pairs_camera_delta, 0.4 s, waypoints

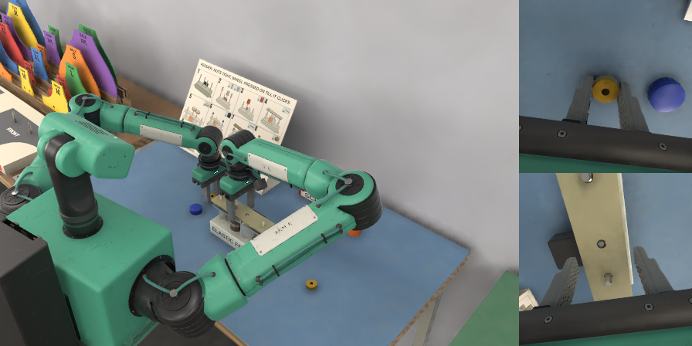R -50 100 1467, 0 80 60, -68 44 -58, 63. L -150 73 1681, -1 80 59, -68 43 -59, 28. Base. Camera 1924, 0 -81 -59

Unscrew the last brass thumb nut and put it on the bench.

R: position x=+0 y=+0 z=+0 rotation rx=+0.1 ry=+0.1 rz=-0.4 | L: position x=+0 y=+3 z=+2 rotation rx=+0.0 ry=+0.0 rz=-0.1 grip=-9 | base forward=+0 left=+0 turn_left=+0.0
